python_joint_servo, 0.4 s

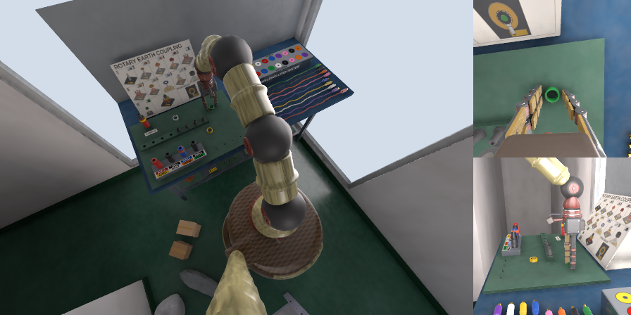R joints 5 42 22 68 0 47 0, 739 -57 895, 0 0 -100, -8 -100 0, 47. Torso joints 268. Camera 34 162 1737, 36 -20 -91, -48 -88 0
arm.servo_j([0.081, 0.737, 0.387, 1.183, 0.001, 0.827, -0.004])
arm.gripper.move(0.047)
torso.move(0.268)

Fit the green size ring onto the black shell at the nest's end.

arm.servo_j([0.082, 0.735, 0.388, 1.186, 0.001, 0.825, -0.005])
arm.gripper.move(0.024)
